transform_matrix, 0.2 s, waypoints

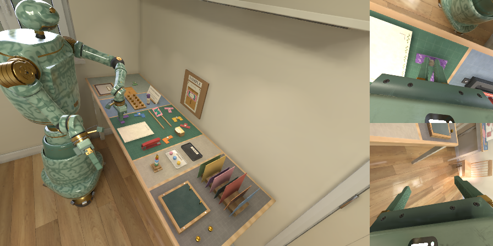R 437 -502 144, 56 -49 -67, 31 -63 72, 110. L 424 -11 37, 0 0 -100, -59 81 0, 13. Base. Camera 671 -994 777, 17 79 -59, 98 -9 15
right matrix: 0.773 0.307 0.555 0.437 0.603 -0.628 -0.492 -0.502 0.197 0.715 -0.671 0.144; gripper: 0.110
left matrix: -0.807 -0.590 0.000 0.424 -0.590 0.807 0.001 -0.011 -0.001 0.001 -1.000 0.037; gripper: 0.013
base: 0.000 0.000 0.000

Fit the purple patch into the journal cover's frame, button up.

right matrix: 0.776 0.310 0.549 0.437 0.600 -0.631 -0.491 -0.502 0.194 0.711 -0.676 0.144
left matrix: -0.598 -0.802 -0.002 0.391 -0.802 0.598 0.001 0.075 0.000 0.002 -1.000 0.069; gripper: 0.000
